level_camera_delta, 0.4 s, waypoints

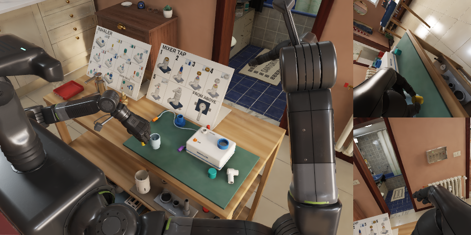R 220 291 548, -29 57 77, 88 -15 45, 96, tips 15 -12 123, 21 106 124, 4 106 125, -13 107 122, -28 104 102. L -149 809 770, 17 96 24, -83 0 57, 3, tips 15 -34 124, 15 -61 125, 6 -44 73, -9 -40 64, -21 -39 58. Base. Camera 883, 0 66 75, 100 1 0

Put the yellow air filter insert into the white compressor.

R500500500 L568451511500502500498t501492498i501508498m500500495r500500496l501499496 B500500500
